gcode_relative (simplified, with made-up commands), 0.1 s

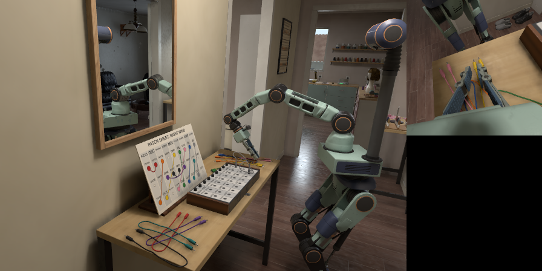R 437 -181 857, -60 30 -74, 45 89 -1, 18. Base. Camera 622 1502 1450, 8 -96 -28, -99 -9 3

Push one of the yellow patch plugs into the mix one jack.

G91 G1 X-4.6 Y1.9 Z-3.8 A0.7 B1.7 C0.0 S17.8
